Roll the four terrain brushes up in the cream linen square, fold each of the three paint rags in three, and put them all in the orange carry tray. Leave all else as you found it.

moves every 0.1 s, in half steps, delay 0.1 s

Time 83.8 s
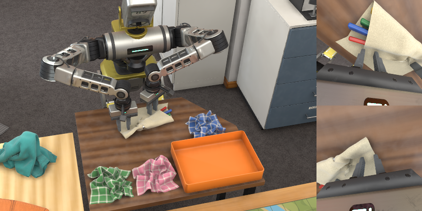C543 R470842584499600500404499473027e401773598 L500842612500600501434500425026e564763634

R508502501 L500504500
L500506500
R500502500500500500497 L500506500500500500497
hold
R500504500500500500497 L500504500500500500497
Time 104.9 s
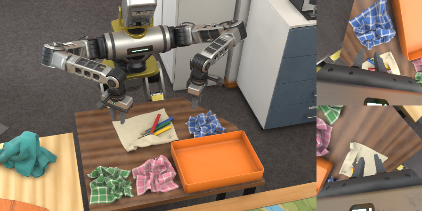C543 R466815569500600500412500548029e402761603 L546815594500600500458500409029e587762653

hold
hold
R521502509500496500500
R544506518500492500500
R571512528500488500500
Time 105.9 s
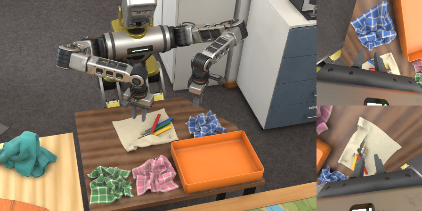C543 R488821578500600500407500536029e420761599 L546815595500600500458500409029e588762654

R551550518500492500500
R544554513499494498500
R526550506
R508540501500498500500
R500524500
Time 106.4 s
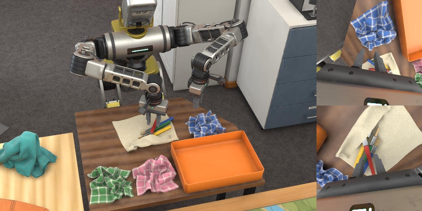C543 R501835583500600500405500530029e432766596 L546815595500600500458500409029e588762654

R500512500
R500504500
R500502500
hold
hold
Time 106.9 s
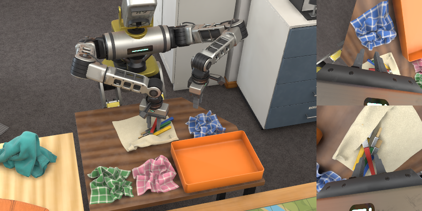C543 R501838583500600500405500530029e432768595 L546815595500600500458500409029e588762654

R500500500500500500496
hold
R500500500500500500496
hold
R500500500500500500496
hold
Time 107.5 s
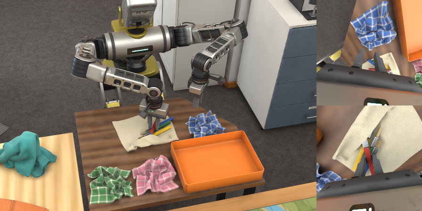C543 R501838583500600500405500530021e432768595 L546815595500600500458500409029e588762654

R500500500500500500496
hold
R500500500500500500496
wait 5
R502498506
R505496514
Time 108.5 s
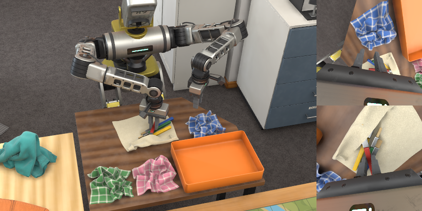C543 R501838583500600500405500530013e432768595 L546815595500600500458500409029e588762654

R507494524
R509494530
R511494534
R511494534
R508496529
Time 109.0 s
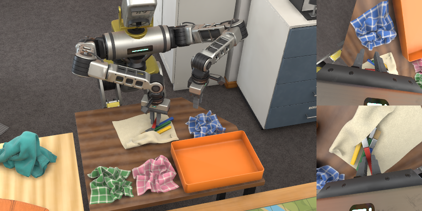C543 R503837589500600500405500530013e433766596 L546815595500600500458500409029e588762654

R505498518
R503498508
hold
R500500500
Re502494503
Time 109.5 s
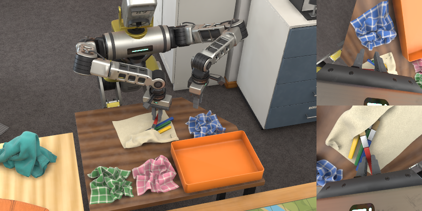C543 R505836593500600500405500530013e435765596 L546815595500600500458500409029e588762654

hold
hold
R499496498508500497500 L500500500500498500500
R499492498515500494500 L500500500500496500500
R498488497524498493500 L500500500500492500500
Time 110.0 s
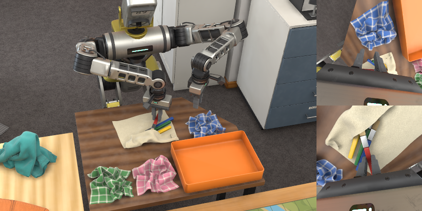C543 R505836593501600502404500530013e434765596 L546815595500600500459500409029e588762654

R499482496530498491500 L501500502500490500500
R499482496532500490500 L500500503500488500500
R499482496530500491500 L500500503500484500500
R499484498526500492500 L500500503500482500500
R500484500523502494500 L500500503500482500500
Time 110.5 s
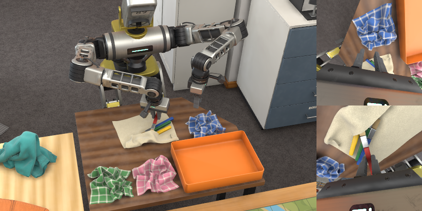C543 R504832592509596528404500529013e430772593 L546815595500600500469500405029e588762654

R500484500518502495500 L498500504500482500500
R501484502514500495500 L498500504500480500500
R504486512510500498500 L499500506500478500500
R509488523508500497500 L499500506500474500500
R508490529504500499500 L499500506500474500500
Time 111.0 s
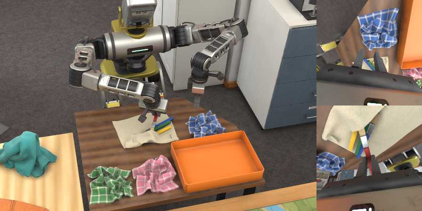C543 R505827593513589543405500530013e429776592 L546815596500600500487500401029e588761655

R502490528 L497500507500474500500e496488505
R495490521495502503500 L496502508500476500500
R486492515489506508500 L493504507500478500500
R478492511483508514500e493460515 L493506507500480500500
R473492507478510518500 L490508507500480500500
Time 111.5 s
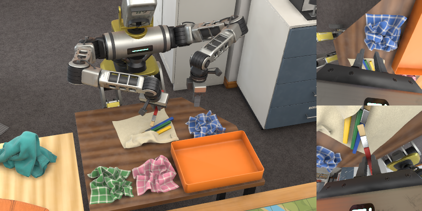C543 R504825600512590541405498532013e427773593 L545816598500600500510500401029e588759656

R469492505475514520500 L489510508500480500500
R464494501475518520500 L486512508500482500500
R464496498475520517500 L485512506500484500500
R463496496478520513500 L485512506500484500500
R464498494482522510500 L485512506500484500500
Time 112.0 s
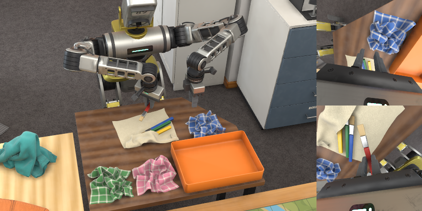C543 R496823600500598519412491546013e425761598 L542819600500600500528500404029e587759656

R465498493489524505500 L483512504500486500500
R462500488491526501500 L482512503500486500500
R457504484491528501500 L481512504500486500500
R452506480494532502500e455488517 L476512504500486500500
R449506477494534502500e453492516 L473512504500488500497
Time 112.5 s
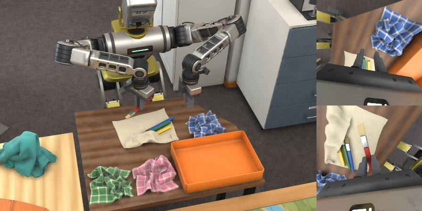C543 R485823598498600507425494566013e415757602 L537822601500600500541500409029e585758654

R446506475494534502500e450500516 L471512504500488500500
R447508474496534501500e452504515 L470514502500488500500e481490487
R450508474496534501500 L471514501500490500500
R454506476496530501500 L470514499500490500500
R459506480496526501500 L473516500501490502500
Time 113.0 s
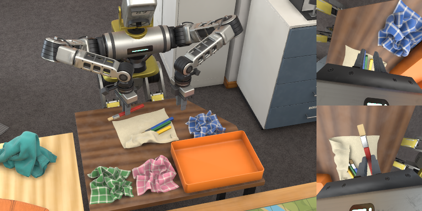C543 R471825591499600503451497587013e403757606 L529825602500600500551500414026e580756650

R466506483497522500500 L474518498501490502500
R476504487497516500500 L476518497500492500500
R487502492498510501500 L478520496500492500500
R495500496 L482524495500494500500
R499500498500500500500 L488526496500496500500
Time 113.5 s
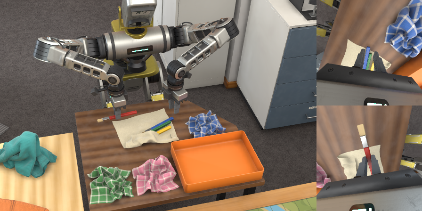C543 R463826587500600500467500594013e396758608 L522830601500600501558501419026e576757646

L489522498498496501500
L492516499
R501500502
L500502500
hold
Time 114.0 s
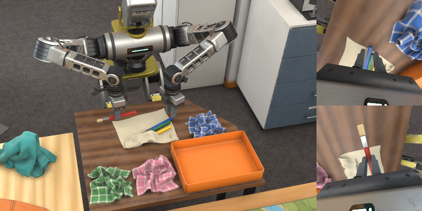C543 R463826587500600500467500594013e396758608 L520835600500600500561500420026e574758643

hold
L500514500
L500528500
L500532500
L500526500
L500516500
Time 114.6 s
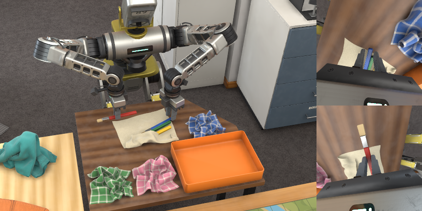C543 R463827587500600500467500594013e396758608 L520840600500600500560500420026e574760642

hold
hold
hold
L500498500500500500495
hold
L500500500500500500495
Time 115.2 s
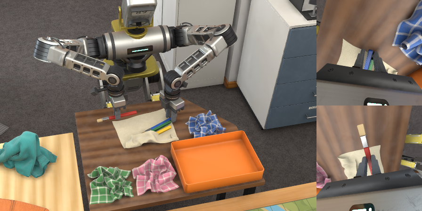C543 R463826587500600500467500594013e396758608 L520842600500600500560500420021e574761641

hold
L500500500500500500495
hold
L500500500500500500496
hold
L500500500500500500496
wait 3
L500492500
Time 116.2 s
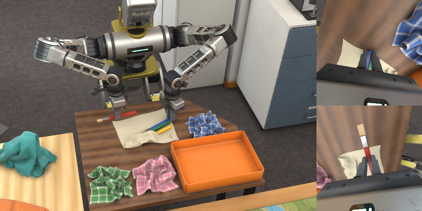C543 R463826587500600500467500594013e396758608 L520842600500600500560500420013e574761641

L500484503e496486508
L500472503
R500500500 L502464503500502500500
R504500499 L509462506500506500500
R513502501 L520468511502512499500
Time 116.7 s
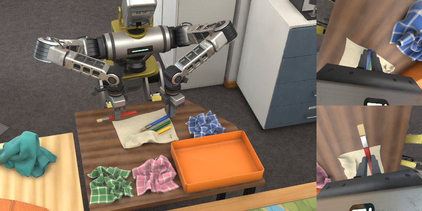C543 R463827587500600500467500594013e396758608 L520835601500600500560500420013e574758643

R530506501 L540470518502522499500
R546510502e543488485 L559470522500532500500
R556514503e553488482 L568474523500534500500
R560516502e558494481 L562480522500530500500
R562518501 L546490517500518500500
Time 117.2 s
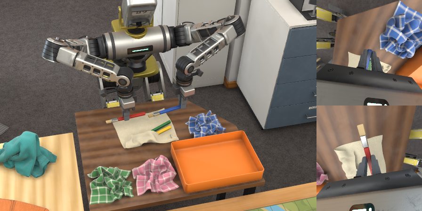C543 R474829587499600500467499594013e405757605 L534827606500600500538500408013e584758653

R560520502 L531496510500508500500
R558522503 L521500505
R558524503 L515500504
R546526502 L511500502
R530526501 L508500501
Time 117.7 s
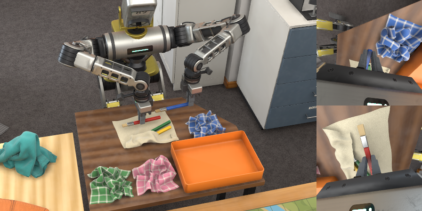C543 R490835588499600500467499594013e421758600 L541827609500600500533500405013e590760659

R514524500 L503500500
R506522501
R500518500
R498512501
R498506501
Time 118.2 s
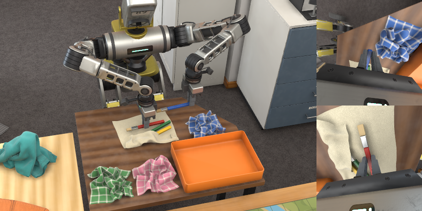C543 R493841588500600500467500594013e426761598 L541827609500600500533500405013e591760660

hold
hold
hold
R500500500500500500510
R500500500500500500508
hold
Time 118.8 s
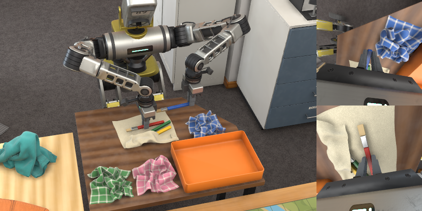C543 R493841588500600500467500594023e426761598 L541827609500600500533500405013e591760660

hold
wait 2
R500492500
R500482500e497488507
R502474499e499484508
R505474497500496500500
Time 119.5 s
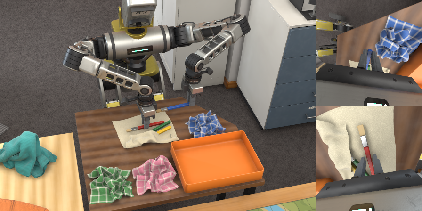C543 R493840588500600500467500594021e426760599 L541827609500600500533500405013e591760660

R521482492500484500500
R535490487500474500497
R545494483500466500500
R542496483500466500500
R528504488500474500500
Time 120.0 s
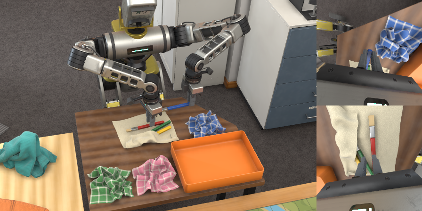C543 R499835586500600500451500587018e431761598 L541827609500600500533500405013e591760660

R511510495500484500500
R503512498499492498500
R502510499
hold
R498502501
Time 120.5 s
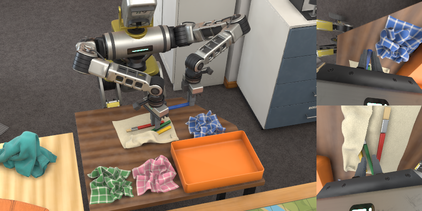C543 R503837584500600500439500580018e435764597 L541827609500600500533500405013e591760660

hold
R500500500
hold
R500506500
R500514500
R500518500
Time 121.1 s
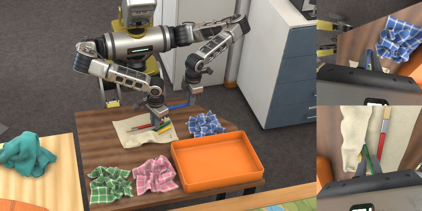C543 R503838584500600500440500580018e434764597 L541827609500600500533500405013e591760660

R500516500
hold
hold
hold
hold
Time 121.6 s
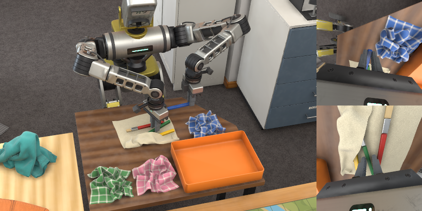C543 R503841584500600500440500580018e435765596 L541827609500600500533500405013e591760660

R500500500500500500496
hold
R500500500500500500496
hold
R500500500500500500497
hold
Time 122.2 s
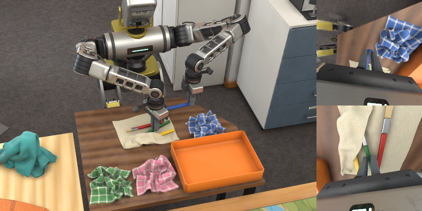C543 R503841584500600500440500580010e435765596 L541827609500600500533500405013e591760660

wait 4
R502494499
R503486498
R504472495
R504462495
R504452495e501478512
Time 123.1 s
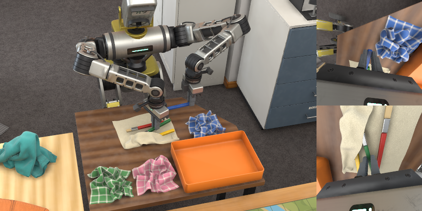C543 R503838583500600500440500580010e435764597 L541827609500600500533500405013e591760660

R504448495e502476513
R502454496
R499462498 L498502501
R480470499500504497500 L494510499
R457478501502510496500 L487512495
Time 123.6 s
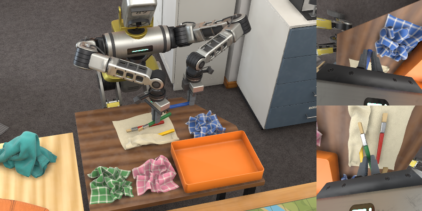C543 R503827582498600500440499580010e435760599 L541825608497600497532498405013e592761662

R432484501500516497500 L476514487
R412488501499518496500 L470514482
R398492498499520496500e399488520 L462512478
R398496498499520498500 L458508476
R412498501500516500500 L458508476e463492465
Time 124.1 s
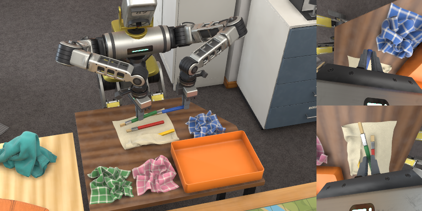C543 R484823582500600500453500588010e415757602 L534828605500600501533501406013e585760653

R421502499501512502500 L454510473
R428506499501510502500 L444514466
R431508499501510502500 L436516462
R437510500500508500500 L437520463
R447510501500506500500 L444520466
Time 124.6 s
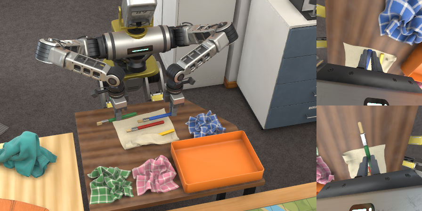C543 R463824582500600501464500593010e396759607 L520831596500600501533501405013e573760642

R466506500 L461520476
R483502500 L479520488
R494500502500502503500 L494520495
L499520498
R502500499500500500500 L500514500
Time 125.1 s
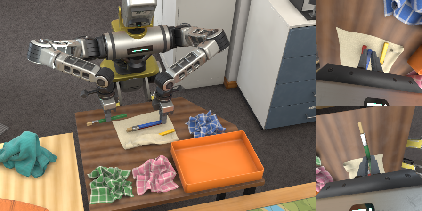C543 R454825582500600500467500594010e389762610 L511837591500600500533500405013e565763634

L501510502
hold
R500500500
L500500500
hold
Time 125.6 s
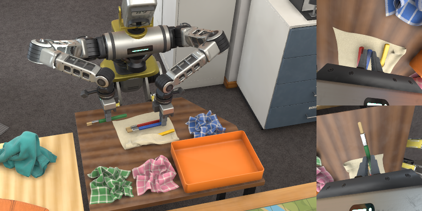C543 R454825582500600500467500594010e389762610 L511839591500600500533500405013e566764634

hold
L501496502502498499500
L500492503500498497500
L498494504500496497500
L497498507501496494500e488488501
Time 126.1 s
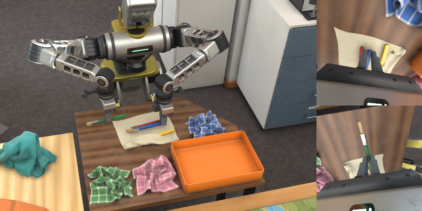C543 R454825582500600500467500594010e389762610 L511839591501600501534500406013e565764634

L500500510501496494500
L499500513501498494500
hold
L500500503500500497510
L498500501502500499508
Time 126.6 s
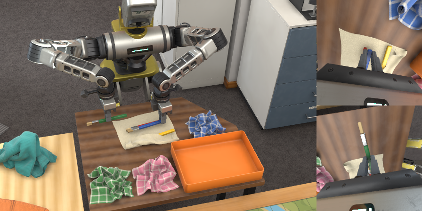C543 R454825582500600500467500594010e389762610 L511838593505600502536500407013e563761634

hold
L500500500500500500500
hold
hold
hold
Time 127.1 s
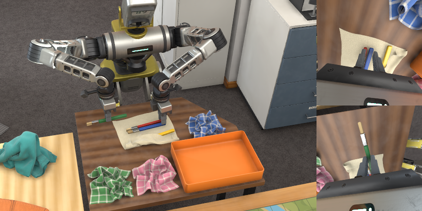C543 R454825582500600500467500594010e389762610 L511838593506600502536500407021e562761634

hold
L500490500
L500480500500500503500
L504468499499500506500
L515462497499498506504
L541462488498494504500
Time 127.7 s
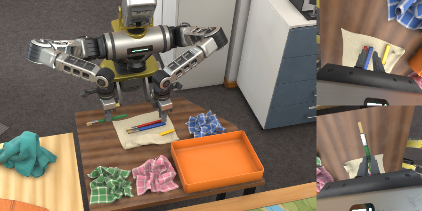C543 R454825582500600500467500594010e389762610 L511834593504600502536500407021e564760635

L569468483498490504500
L588474487498490504500e554498538
L596476494500492503500e554498542
L591478507
L580482517
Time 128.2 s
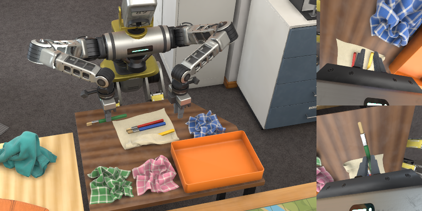C543 R454825582500600500467500594010e389762610 L530826591500600500543500410025e576759644

L560488516
L540492511
L519496506
hold
L500502500
